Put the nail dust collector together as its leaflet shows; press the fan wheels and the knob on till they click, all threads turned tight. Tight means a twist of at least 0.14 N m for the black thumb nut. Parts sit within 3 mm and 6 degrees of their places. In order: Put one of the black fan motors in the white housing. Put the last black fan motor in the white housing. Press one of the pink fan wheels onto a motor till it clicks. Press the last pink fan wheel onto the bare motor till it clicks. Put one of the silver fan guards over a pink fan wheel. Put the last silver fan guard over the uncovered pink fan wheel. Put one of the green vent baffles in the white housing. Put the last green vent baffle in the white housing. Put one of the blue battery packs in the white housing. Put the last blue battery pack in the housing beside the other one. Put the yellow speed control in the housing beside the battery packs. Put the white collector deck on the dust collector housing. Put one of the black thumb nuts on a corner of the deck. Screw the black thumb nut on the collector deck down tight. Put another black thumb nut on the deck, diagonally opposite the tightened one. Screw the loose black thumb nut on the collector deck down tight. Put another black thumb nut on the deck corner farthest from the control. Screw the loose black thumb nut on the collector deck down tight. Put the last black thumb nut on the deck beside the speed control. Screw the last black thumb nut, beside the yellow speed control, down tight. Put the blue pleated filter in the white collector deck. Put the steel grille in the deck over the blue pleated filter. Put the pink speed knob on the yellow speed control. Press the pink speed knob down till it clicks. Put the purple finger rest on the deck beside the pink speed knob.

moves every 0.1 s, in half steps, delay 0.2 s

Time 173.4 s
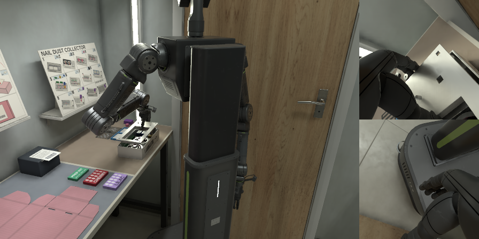C520 R588726551529582549458557429081t513490603i518589604m503590605r489590602l476588586e582606567 L457633585483599501477497403072t513501605i520416605m505416605r492465548l482465543e423593496

hold
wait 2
L500502498
L500506498498498500500
L500508498
L500508498
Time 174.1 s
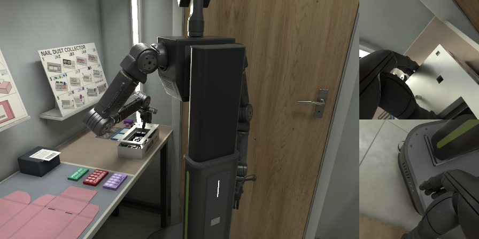C520 R588726551529582549458557429081t513490603i518589604m503590605r489590602l476588586e582606567 L458634585483599501477497403072t513501605i520416605m505416605r492465548l482465543e424593497

L500508498
L500508498498500501500
L502506500
hold
hold
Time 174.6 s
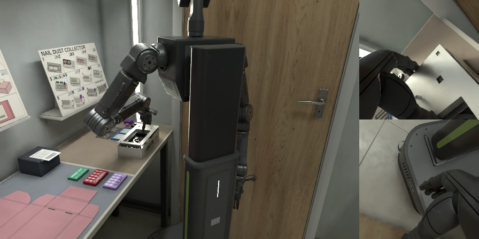C520 R588726551529582549458557429081t513490603i518589604m503590605r489590602l476588586e582606567 L458636585483599500478496403072t513501605i520416605m505416605r492465548l482465543e424594496

L498500500
L499500498
L501500496
L503502497
L503504497498500500500
